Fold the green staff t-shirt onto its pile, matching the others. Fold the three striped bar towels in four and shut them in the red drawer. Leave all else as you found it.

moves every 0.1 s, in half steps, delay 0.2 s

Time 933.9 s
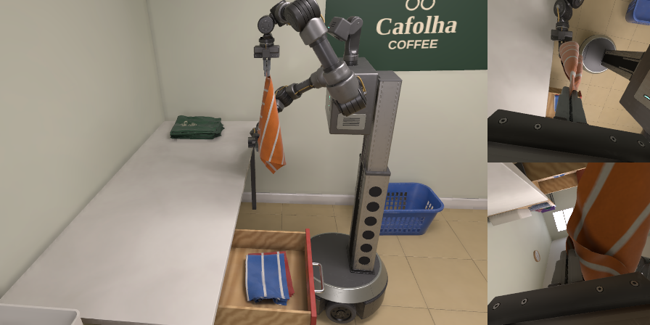C527 R513684644498496400600499498002e556647751 L524588639500600500599500485002e553520579

hold
hold
R499496506
R495494513
R491490521
R487488526
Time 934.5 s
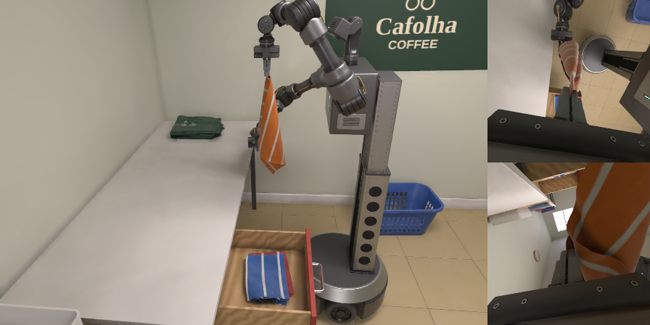C527 R513683644498496400600499498002e556647752 L524588639500600500599500485002e553520579

R485484530
R486482532
R488484531
R490486527
R491488519
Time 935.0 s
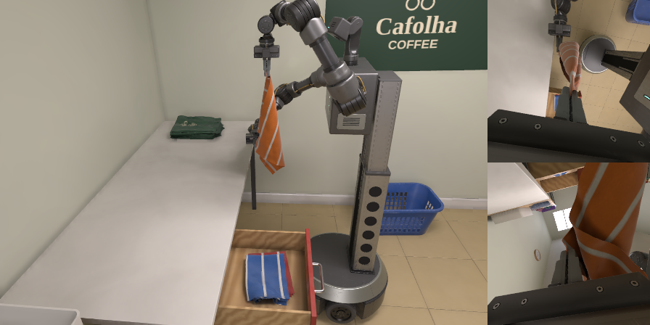C527 R509679652498497400600499498002e557643756 L524588639500600500599500485002e553520579

R492492513
R496496508
hold
hold
hold
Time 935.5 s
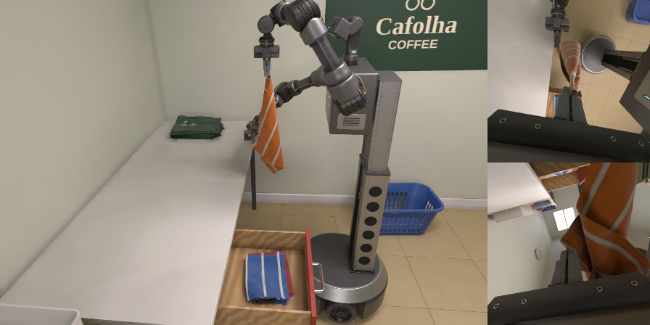C527 R508678655498497400600499498002e557642757 L524588639500600500599500485002e553520579

hold
R502500499501498502500
hold
hold
hold
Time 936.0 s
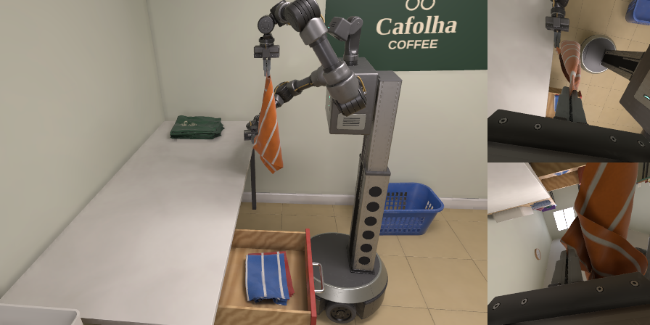C527 R508678655499497400600500499002e557642757 L524588639500600500599500485002e553520579

R503508490
R506518481500500500514
R506518484
R503510493500502500528
R499504506
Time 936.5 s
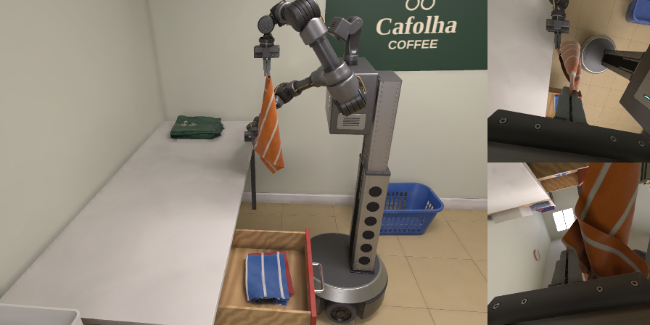C527 R508680653499497400600500499019e557644755 L524588639500600500599500485002e553520579

R500500514
R499500513
hold
R498500501
hold
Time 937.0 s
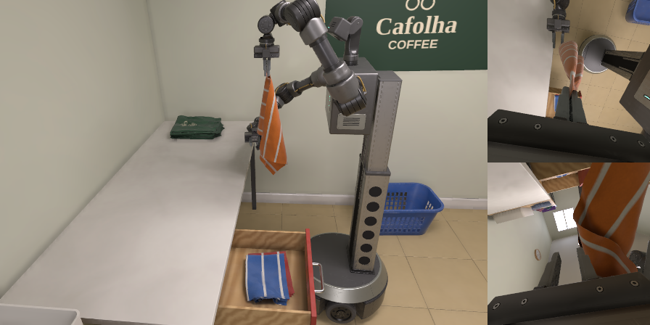C527 R508681655498497400600500498030e557644756 L524588639500600500599500485002e553520579

hold
hold
hold
hold
hold
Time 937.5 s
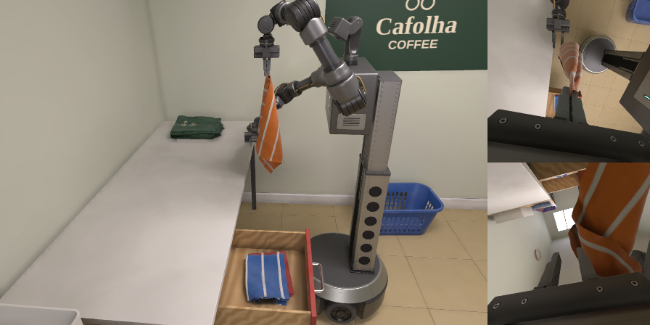C527 R508681655498497400600500498030e557644756 L524588639500600500599500485002e553520579

hold
hold
hold
R506502518500504500500 L498500504500494500500
R512502541500508500503 L494500509500486500500
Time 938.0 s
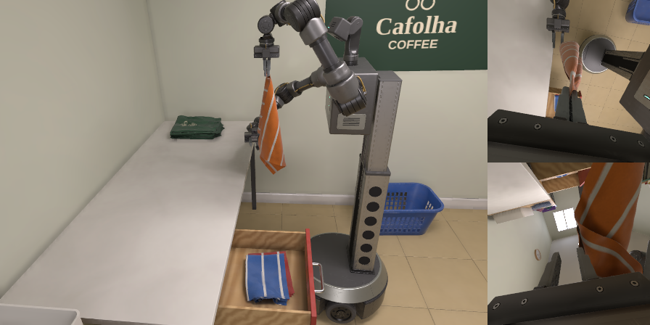C527 R508681655498497400600500498030e557644756 L524588639500600500599500485002e553520579

R520506567500514500500 L489500515499478498500e502500520
R526506582500518500504 L488498521499472498500e509496526
R529508590500520500500 L487498524500466500500e507500527
R531506588500522500500 L489498523501464502500
R531506574502522499500e564486555 L487498519500462500500
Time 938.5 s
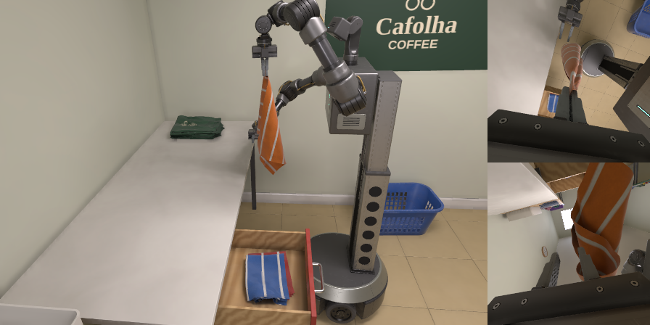C527 R514682673484497401599500484034e569642769 L522588644500600500600500507002e554520584

R530506560502524499503 L486498518500462500500
R526506543502526499500 L487500516500462500500
R526508533502528499500 L490500517500464500500e499504523
R527504527502530499500 L491500519500462500500e506500525
R529504524502530499500 L490500517500462500500e509500526
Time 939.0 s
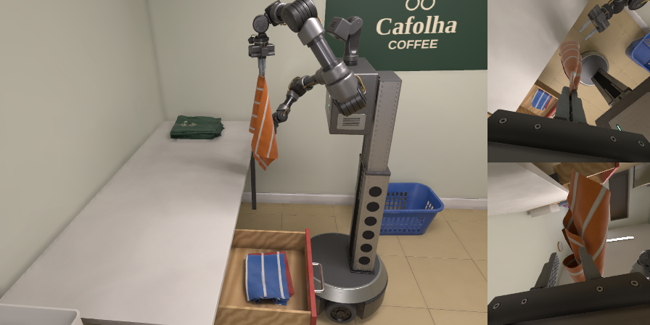C527 R521684686463499407593500463037e585640780 L518588648501600500592499539002e553522591

R531506522502530499500 L492498516500462500500
R531506520502530499500 L492498516500464500500
R532504517502530499500 L492500516500464500500
R532504514502530499503 L492502516500462500500e505502521
R533504511502532499500 L493500515500462500500
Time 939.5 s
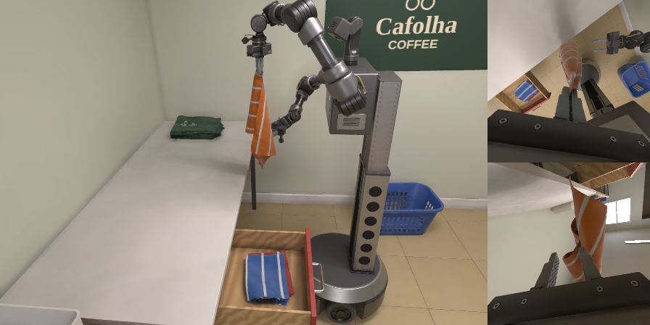C527 R527685691442501419581499442037e598642785 L516588652501600500577499564002e553523597

R535502507502530499500 L495498513498464501500
R533502506502528499500 L495498511501466502500
R529502506502524499500 L494500509500470500500
R521502502502518499500 L495500506500478500500e501500509
R514500500500514500500 L498502504500484500500e507496507
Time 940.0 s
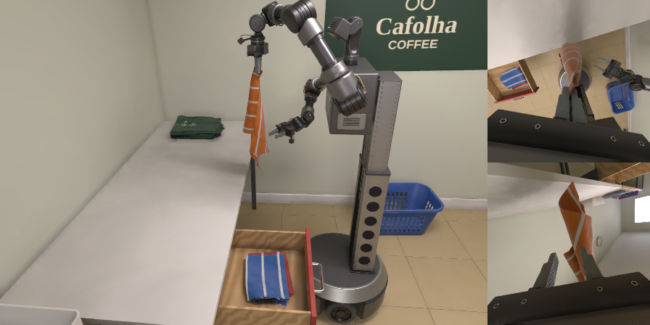C527 R536686693424503436564500423040e608647784 L515588655500600500554499584002e553524601

R510500500 L500500503
R504500499
L500498500500500500500
hold
hold
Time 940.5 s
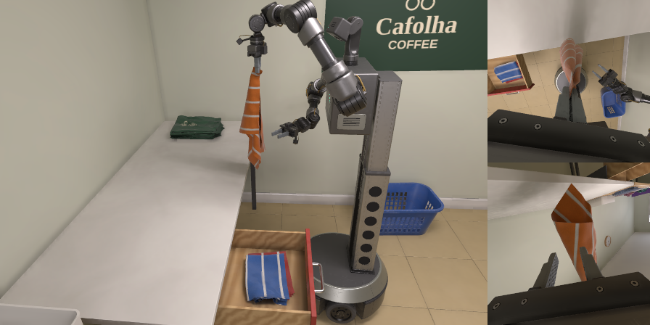C527 R538686693420503441559500420040e610649783 L515588656500600500548500588002e554524602

hold
hold
R500500497
R500500497
hold
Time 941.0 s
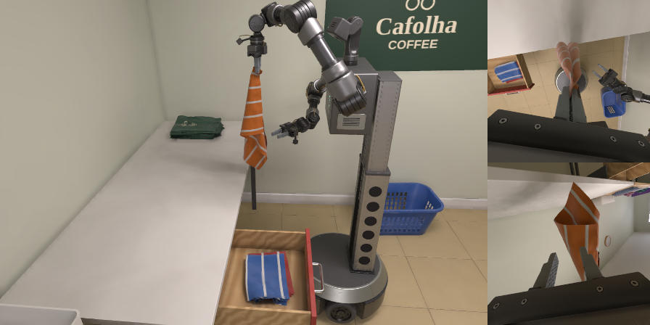C527 R538686693420503440560500420040e610649783 L515588656500600500548500588002e554524602

hold
hold
hold
hold
hold
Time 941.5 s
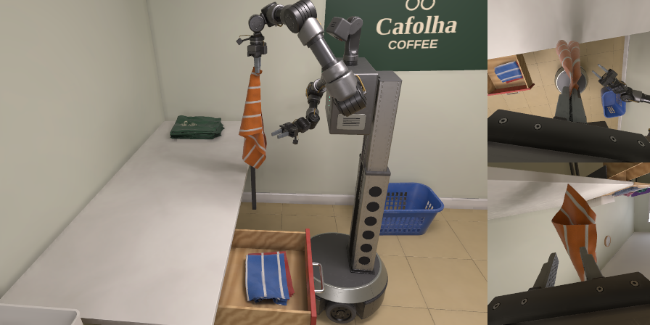C527 R538686693420503440560500420040e610649783 L515588656500600500548500588002e554524602

L499500498500484500500
L500498500500466500500
L500498500500452500500e500500500
L502500499500444500500
L502500499500434500500e502498499
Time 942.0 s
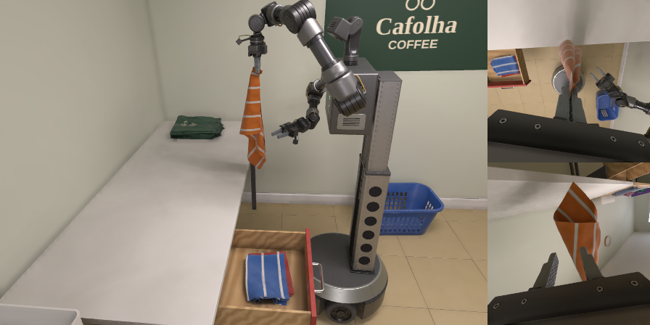C527 R538686693420503440560500420040e610649783 L514588656500600500526500597002e554524603

L502500499500424500500e503498500
L499500498499416498500e506496501
L500500500499412498500e503498500
L500500500500408500500e502498499
L500500500498406501500
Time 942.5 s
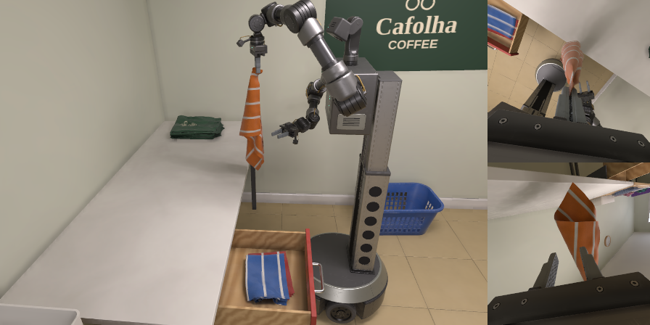C527 R538686693420503440560500420040e610649783 L514588656501600500458500591002e554524602

L500498497500404500500e498500501
L502498499499404498500e500498500
L502500499500404500500e502496499
L500500500500404500500e500500500
L500500500500404500500e502500499
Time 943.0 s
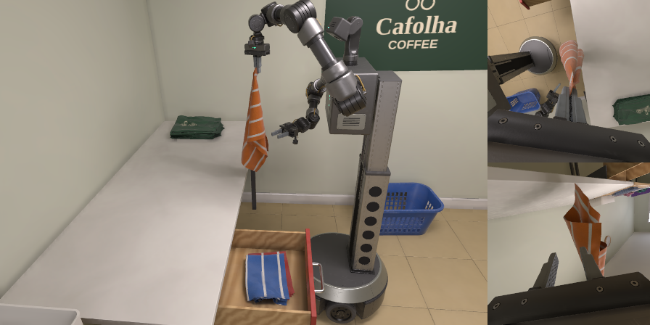C527 R538686693420503440560500420040e610649783 L515588656500600500405500531002e554524602

L500498500499404498500e503498500
L500500500499406498500
L500500500500408500500e498502501
L500500500500412500500e502500499
L500498497500418500500e506496498
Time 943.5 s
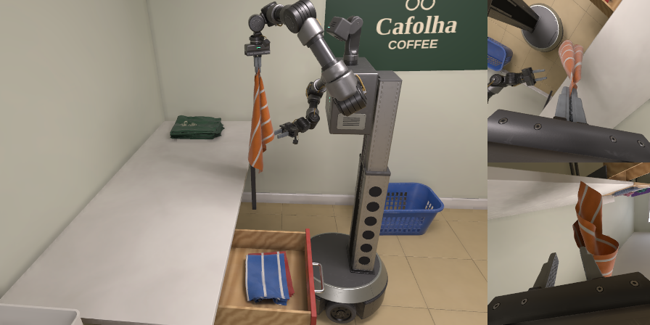C527 R538686693420503440560500420040e610649783 L514588656501600500409501459002e554524602

L502498499500428500500
L502500499500436500500e496502501
L500500500499448498500
L499500498499458498500
L500500500500472500500e500498500
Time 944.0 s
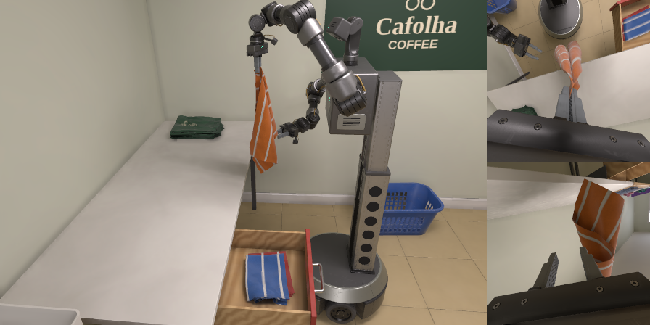C527 R538686693420503440560500420040e610649783 L515588656500600500448500415002e554524603

L500500500500482500500
L502498499500490500500
hold
hold
hold
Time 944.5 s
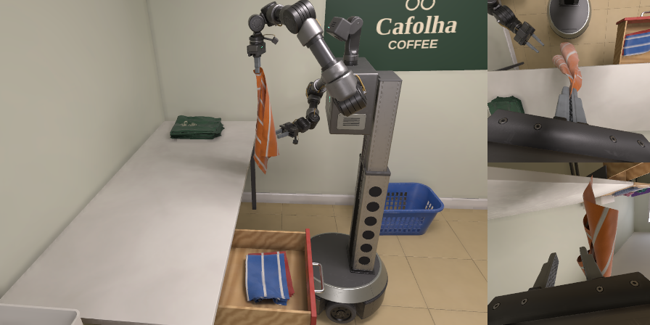C527 R538686693420503440560500420040e610649783 L515588656501600500462500408002e554524603

hold
hold
hold
hold
hold
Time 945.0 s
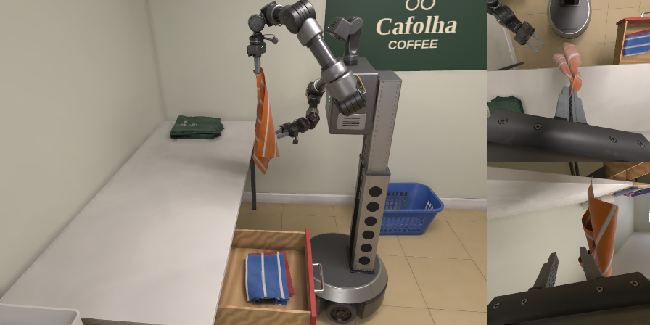C527 R538686693420503440560500420040e610649783 L514588656501600500461500408002e554524603

hold
hold
hold
hold
hold
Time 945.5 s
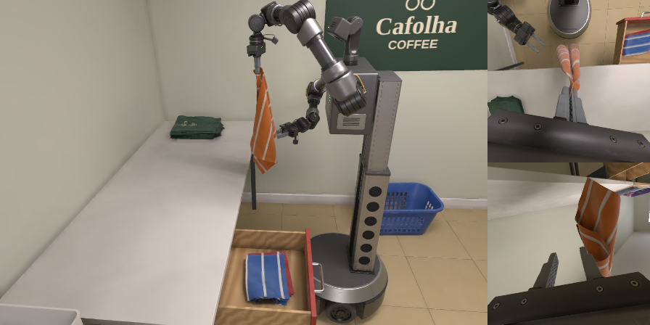C527 R538686693420503440560500420040e610649783 L514588656501600500461500408002e554524603

hold
hold
hold
hold
hold
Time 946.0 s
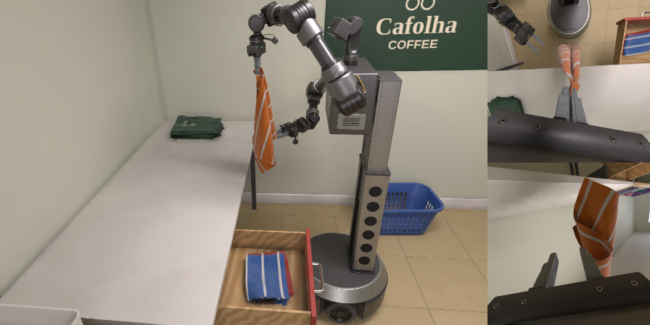C527 R538686693420503440560500420040e610649783 L514588656501600500461500408002e554524603

hold
hold
hold
hold
hold
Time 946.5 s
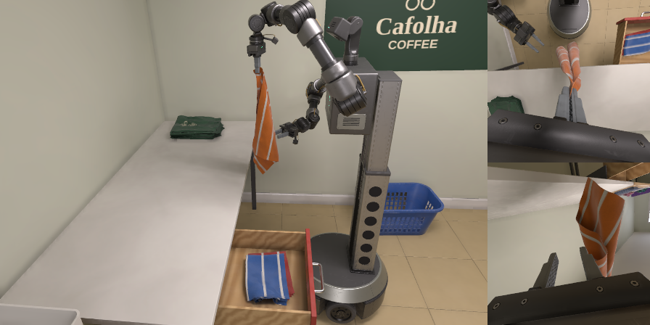C527 R538686693420503440560500420040e610649783 L514588656501600500461500408002e554524603

hold
hold
hold
hold
hold
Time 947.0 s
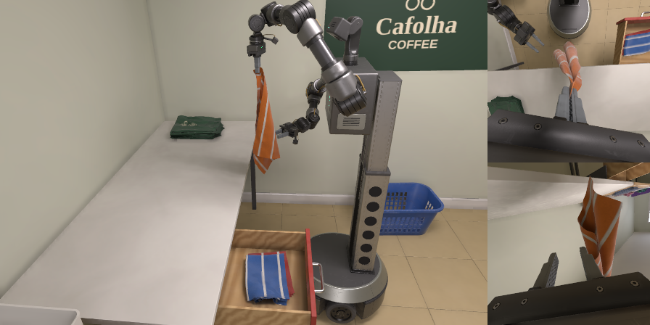C527 R538686693420503440560500420040e610649783 L514588656501600500461500408002e554524603

hold
hold
hold
hold
hold
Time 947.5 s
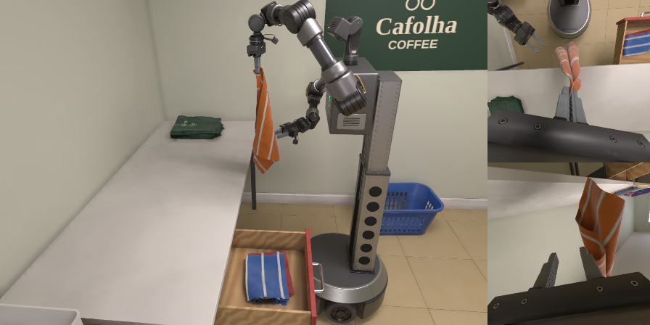C527 R538686693420503440560500420040e610649783 L514588656501600500461500408002e554524603

hold
hold
hold
hold
hold
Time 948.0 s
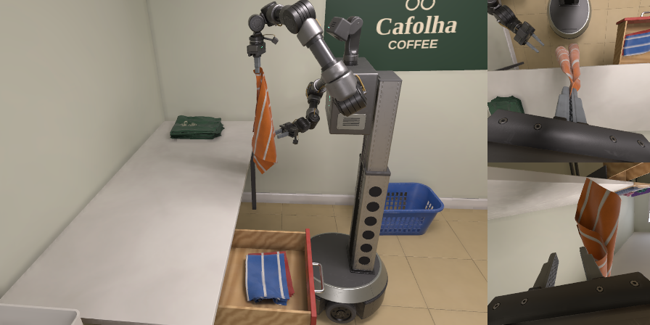C527 R538686693420503440560500420040e610649783 L514588656501600500461500408002e554524603

hold
hold
hold
hold
hold
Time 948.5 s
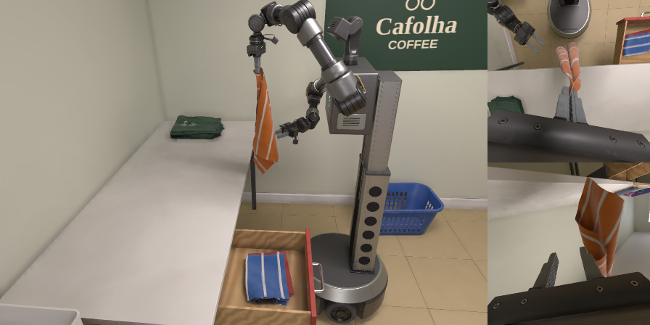C527 R538686693420503440560500420040e610649783 L514588656501600500461500408002e554524603

hold
hold
hold
hold
hold
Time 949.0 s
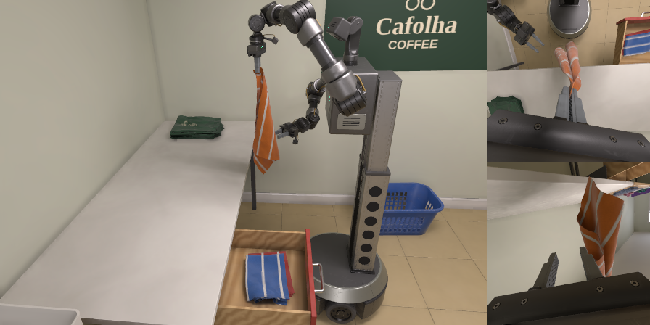C527 R538686693420503440560500420040e610649783 L514588656501600500461500408002e554524603

hold
hold
hold
hold
hold
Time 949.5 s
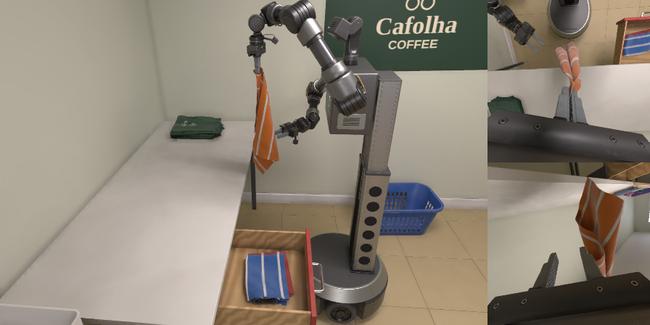C527 R538686693420503440560500420040e610649783 L514588656501600500461500408002e554524603

hold
hold
hold
hold
hold
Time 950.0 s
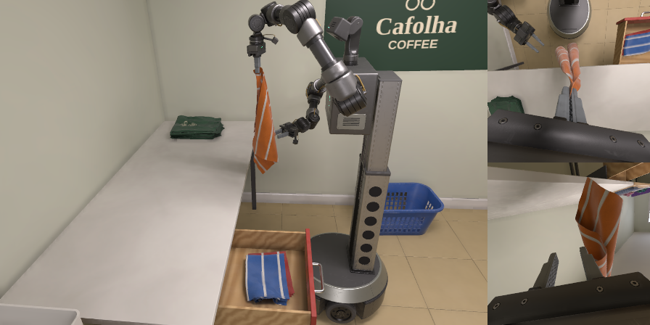C527 R538686693420503440560500420040e610649783 L514588656501600500461500408002e554524603

hold
hold
hold
hold
hold
hold
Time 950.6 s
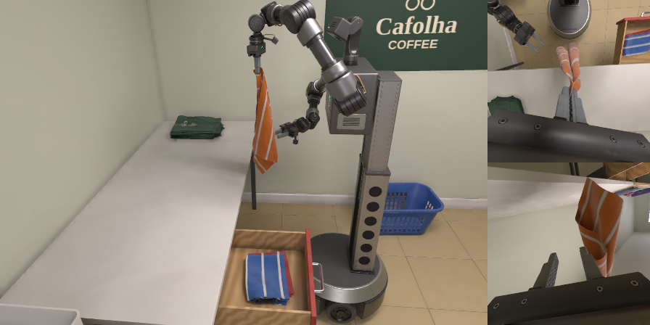C527 R538686693420503440560500420040e610649783 L514588656501600500461500408002e554524603

hold
hold
hold
hold
hold
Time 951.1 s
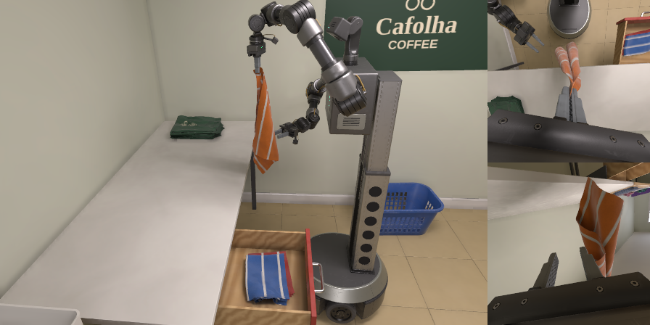C527 R538686693420503440560500420040e610649783 L514588656501600500461500408002e554524603

hold
L500500500500506500500
L500500500500512500500
L502500499500520500500
L502500499500526500500
L499500498500534500500
L499500498501542502500
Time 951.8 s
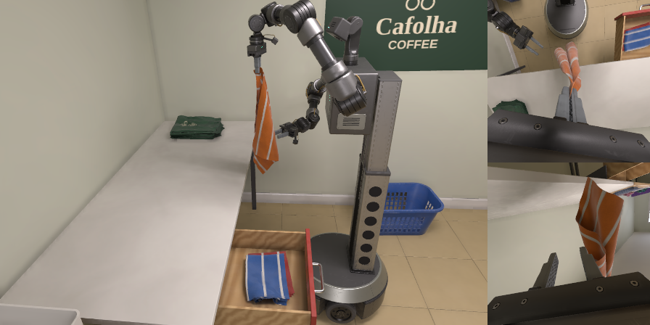C527 R538686693420503440560500420040e610649783 L515588656501600500450500413002e554524602

L500500500501546502500
L502498499500548500500
L502498499500550500500e517490500
L500498500500550500500
L500500500500546500500
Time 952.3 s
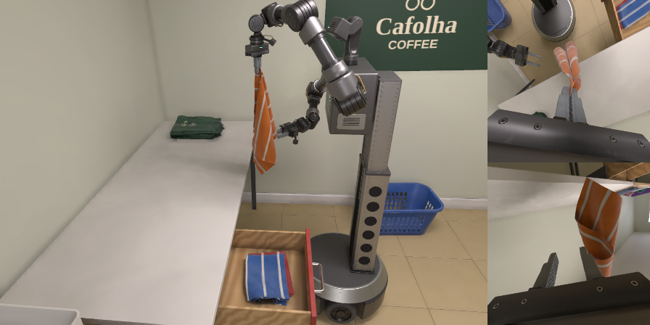C527 R538686693420503440560500420040e610649783 L514588656500600500418500443002e557522602

L500500500500542500500
L502500499500536500500
L500500500500532500500
L500498500500524500500
L500500500500518500500
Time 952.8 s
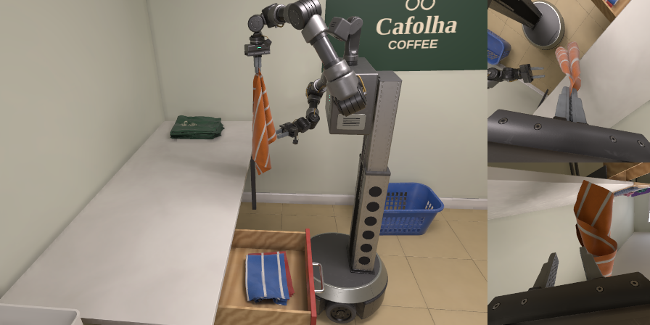C527 R538686693420503440560500420040e610649783 L514588656500600500405500470002e559521602

L500500500500510500500
hold
hold
hold
L502498499
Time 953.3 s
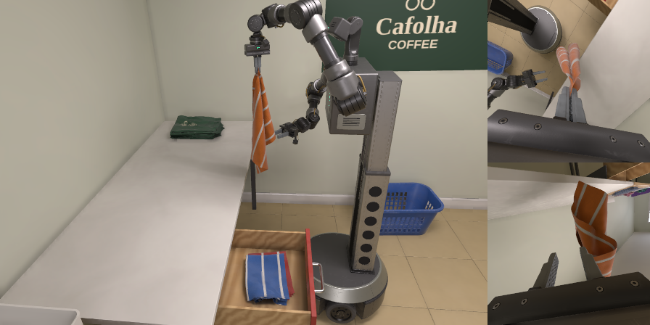C527 R538686693420503440560500420040e610649783 L514588656501600500402500479002e559521602

hold
hold
hold
hold
hold
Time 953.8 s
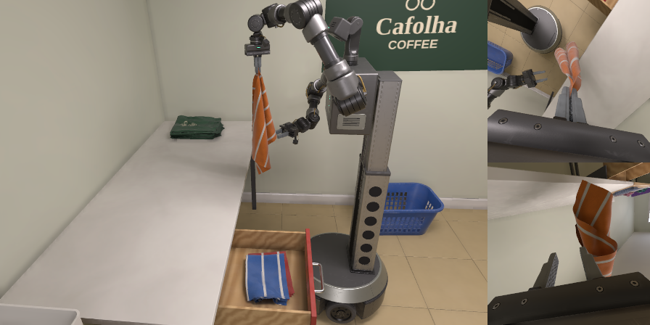C527 R538686693420503440560500420040e610649783 L515588656501600500402500478002e559521602

hold
hold
hold
hold
hold
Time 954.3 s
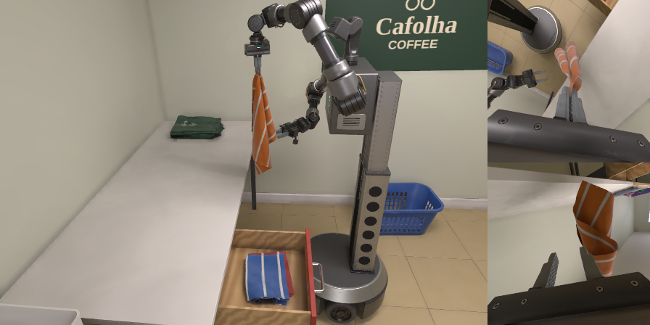C527 R538686693420503440560500420040e610649783 L515588656501600500402500478002e559521602

hold
hold
hold
hold
hold
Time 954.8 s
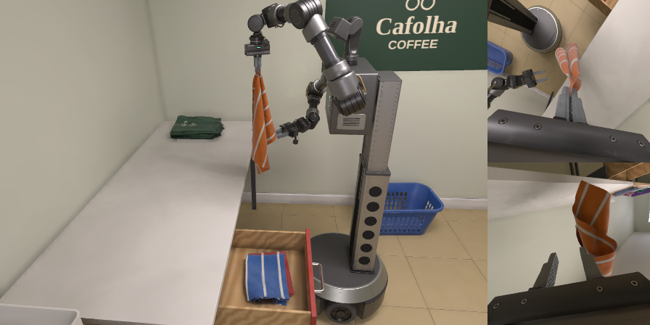C527 R538686693420503440560500420040e610649783 L515588656501600500402500478002e559521602

hold
hold
hold
hold
hold
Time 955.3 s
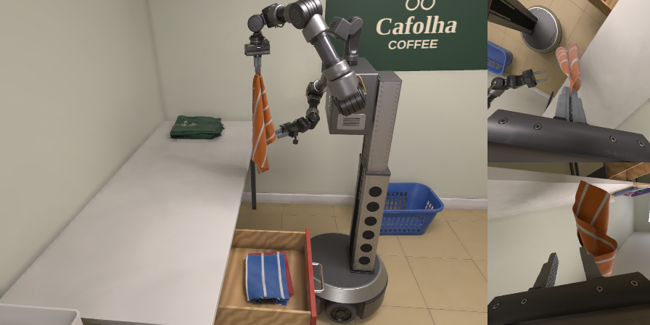C527 R538686693420503440560500420040e610649783 L515588656501600500402500478002e559521602

hold
hold
hold
hold
hold
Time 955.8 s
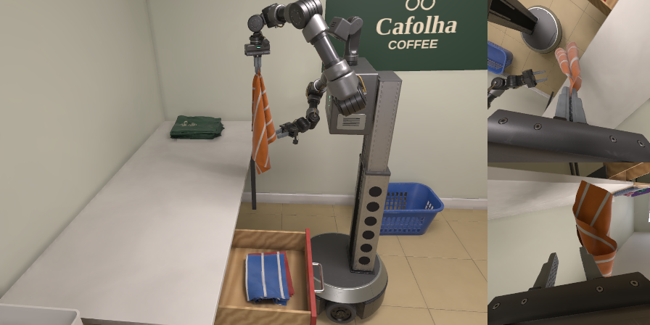C527 R538686693420503440560500420040e610649783 L515588656501600500402500478002e559521602

hold
hold
hold
hold
hold
hold
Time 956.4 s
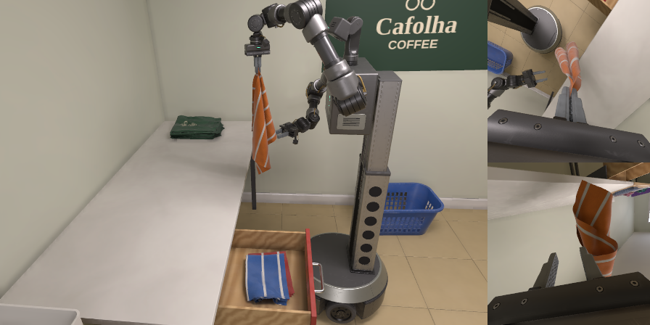C527 R538686693420503440560500420040e610649783 L515588656501600500402500478002e559521602

hold
hold
hold
hold
hold
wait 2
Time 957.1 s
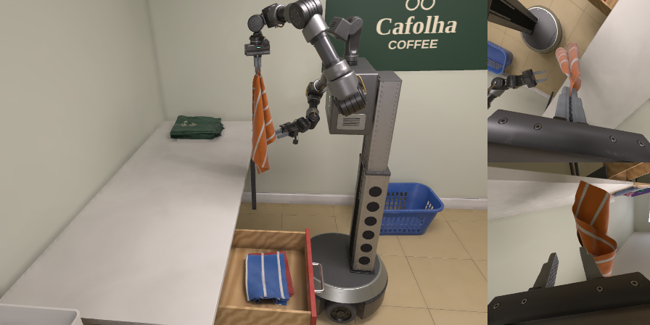C527 R538686693420503440560500420040e610649783 L515588656501600500402500478002e559521602

hold
hold
hold
hold
hold
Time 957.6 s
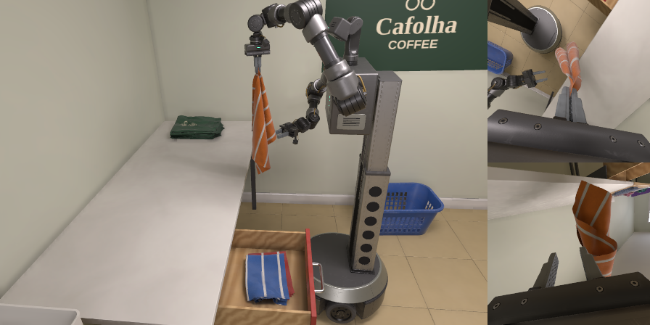C527 R538686693420503440560500420040e610649783 L515588656501600500402500478002e559521602

hold
R489500498500496500500
R476500497500490500500e475486503
R461500493498486501500
R453500489498482501500
R447500484498478501500
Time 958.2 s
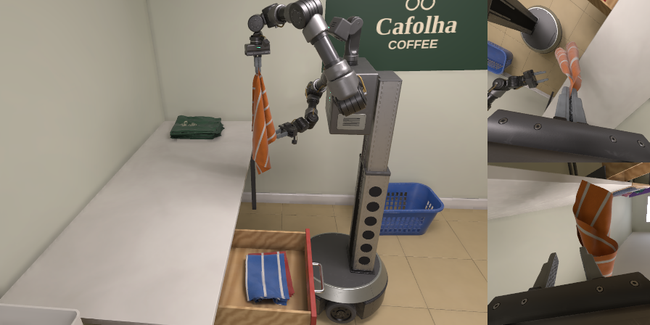C527 R535686693422503437563500422040e606647784 L515588656500600500402500478002e559521602

R446498479500476503500
R451500473498474504500
R456500470497474502500
R461500466498476501500
R464498464498476501496
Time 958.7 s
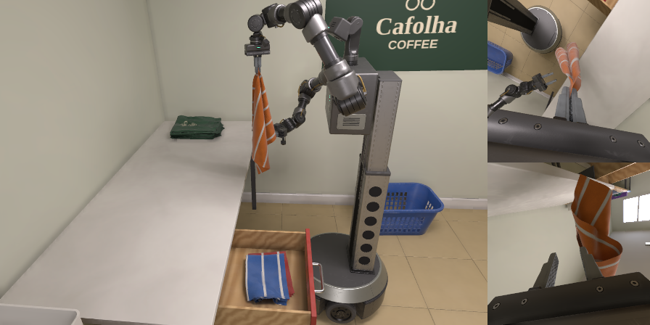C527 R522686688436500423577500436040e594646781 L515588656500600500402500478002e559521602

R470498458498476501500e443498475
R472498454498476501495
R478498452498478501500
R482498454498480501500
R489498461500484500500
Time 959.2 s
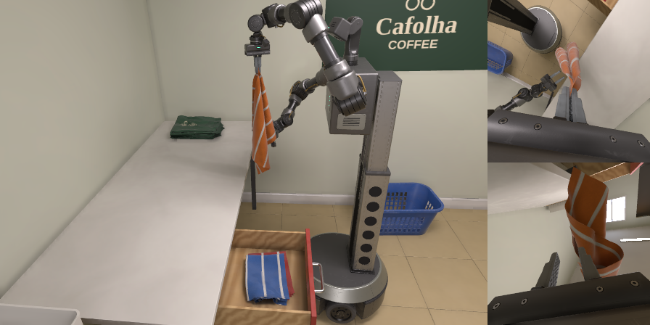C527 R514686677454497411589500454035e580647774 L515588656500600500402500478002e559521602

R492498471500490500500
R497500485500494500500
hold
hold
hold
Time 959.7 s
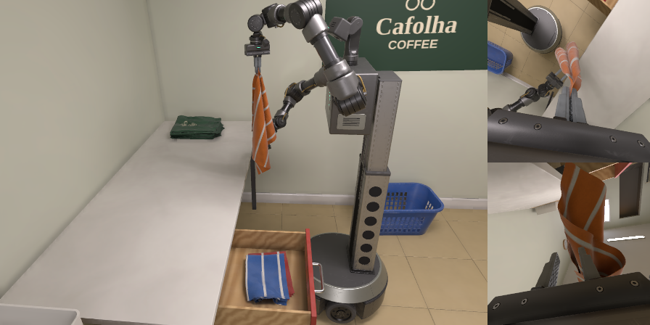C527 R511685670463497407593500463035e575647770 L514588656501600500402500478002e559521602

hold
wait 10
R495498489
R489498478
R484498467
R483500463
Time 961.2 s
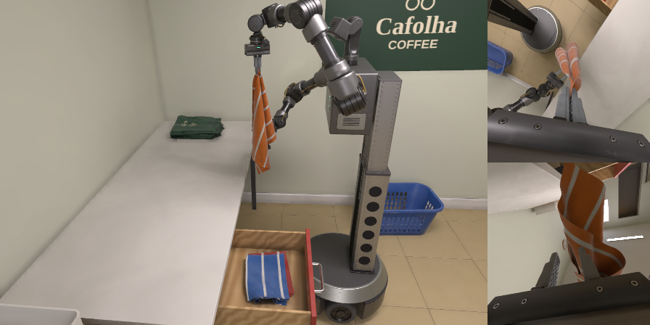C527 R510685668463496407593500463035e574648769 L515588656500600500402500478002e559521602

R487498458
R494498460500500500503
R498498467
R500500476
R500498486
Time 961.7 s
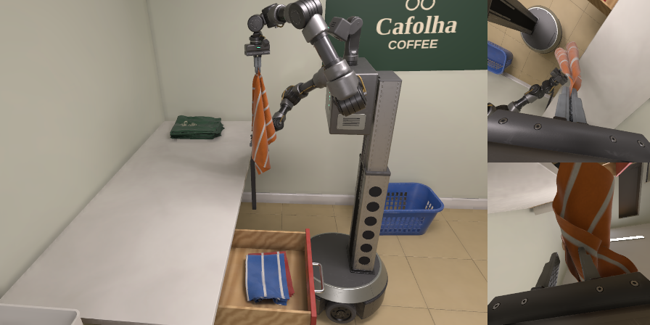C527 R508685658463496407593500463038e570651763 L515588656501600500402500478002e559521602

R501500494e493496497
hold
hold
hold
hold
